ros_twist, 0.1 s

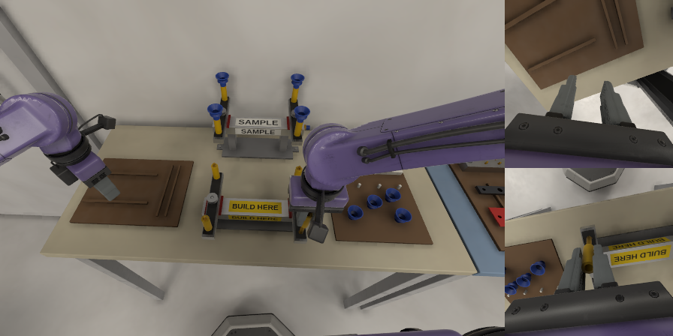R 339 -131 1000, 0 0 -100, 9 100 0, 17. L 437 318 1002, 0 0 -100, -64 -77 0, 38. Base. Camera 125 -4 1464, 61 -3 -79, -5 -100 0

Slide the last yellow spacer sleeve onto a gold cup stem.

right_twist: {linear: {x: -0.004, y: -0.001, z: -0.021}, angular: {x: 0.00, y: 0.00, z: 0.00}}
right_gripper: {position: 0.000}
left_twist: {linear: {x: 0.000, y: 0.000, z: 0.000}, angular: {x: 0.00, y: 0.00, z: 0.00}}
left_gripper: {position: 0.038}
cmd_vel: {linear: {x: 0.000, y: 0.000}, angular: {z: 0.00}}
